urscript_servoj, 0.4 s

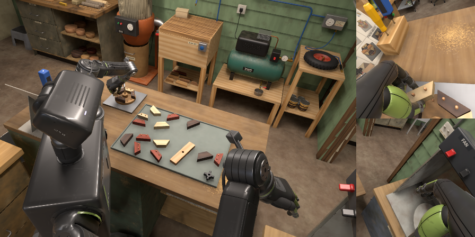R joints 114 46 -74 100 -98 98 -127, 489 -198 430, 0 0 -100, 100 0 0, 96, tips 15 -12 123, 21 106 124, 4 106 125, -13 107 122, -28 104 102. L joints 79 99 -107 61 74 -87 150, 104 794 79, 4 24 -97, 100 -3 3, 9, tips 15 -31 124, 15 -65 125, 7 -45 63, -10 -43 56, -22 -41 51. Torso joints 473. Base. Camera 185 -458 991, 18 72 -67, 98 -19 7
servoj([1.9868, 0.8024, -1.2952, 1.7500, -1.7076, 1.7051, -2.2239]) # right
rq_move(0) # right
set_thumb([0.015, -0.012, 0.123]) # right
set_index([0.021, 0.106, 0.124]) # right
set_middle([0.004, 0.106, 0.125]) # right
set_ring([-0.013, 0.107, 0.122]) # right
set_little([-0.028, 0.104, 0.102]) # right
servoj([1.3798, 1.7264, -1.8724, 1.0685, 1.2859, -1.5219, 2.6136]) # left
rq_move(232) # left
set_thumb([0.015, -0.031, 0.124]) # left
set_index([0.015, -0.065, 0.125]) # left
set_middle([0.007, -0.045, 0.063]) # left
set_ring([-0.010, -0.043, 0.056]) # left
set_little([-0.022, -0.041, 0.051]) # left
set_torso([0.473])
set_base([0.000, 0.000, 0.0000])

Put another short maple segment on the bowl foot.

servoj([1.9866, 0.8013, -1.2957, 1.7488, -1.7080, 1.7048, -2.2242]) # right
servoj([1.3704, 1.7061, -1.8913, 1.0526, 1.3010, -1.5094, 2.6308]) # left
rq_move(255) # left
set_thumb([0.017, -0.047, 0.119]) # left
set_index([0.018, -0.049, 0.120]) # left
set_middle([0.007, -0.045, 0.062]) # left
set_ring([-0.011, -0.043, 0.056]) # left
set_little([-0.021, -0.041, 0.051]) # left
set_base([0.000, 0.000, -0.0003])
